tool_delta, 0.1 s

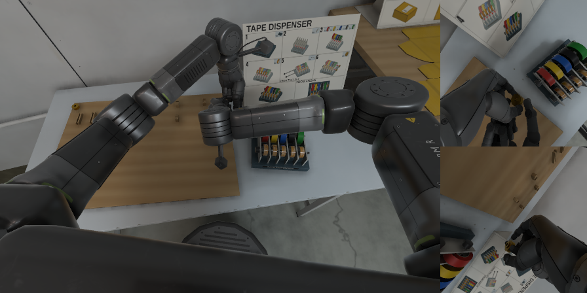R 49 481 399, 68 44 58, -73 47 50, 22, tips 15 21 124, 16 72 126, 6 44 75, -10 40 66, -21 39 59. L 55 482 409, 4 76 -65, -25 -62 -74, 12, tips 15 -27 124, 15 -62 126, 6 -45 62, -10 -43 56, -22 -42 51. Base. Head 7 58. Camera 622, 0 87 50, 100 0 0

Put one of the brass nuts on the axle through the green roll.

R500500504500500500495t500504500i500495500m500500500r500500500l500500500 L500500500500500500488t502486496i502514496m500500500r500500500l501501501 B500500500 E499500
